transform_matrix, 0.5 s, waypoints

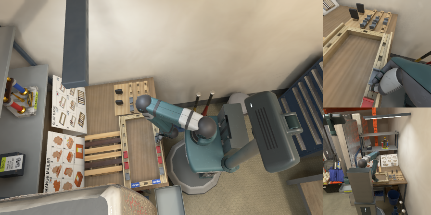R 323 -91 60, 48 43 -77, -3 -87 -50, 0, tips 14 32 125, 17 49 124, 7 44 66. Base. Camera 265 345 1640, 1 -41 -91, -100 5 -3
matrix: 0.879 -0.026 0.475 0.323 -0.257 -0.867 0.427 -0.091 0.401 -0.497 -0.769 0.060; gripper: 0.000; thumb: 0.014 0.032 0.125; index: 0.017 0.049 0.124; middle: 0.007 0.044 0.066
base: 0.000 0.000 0.000

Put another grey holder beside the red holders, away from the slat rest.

matrix: 0.880 -0.028 0.475 0.324 -0.258 -0.867 0.427 -0.091 0.400 -0.498 -0.770 0.060; gripper: 0.009; thumb: 0.015 0.030 0.125; index: 0.015 0.062 0.125; middle: 0.007 0.044 0.069
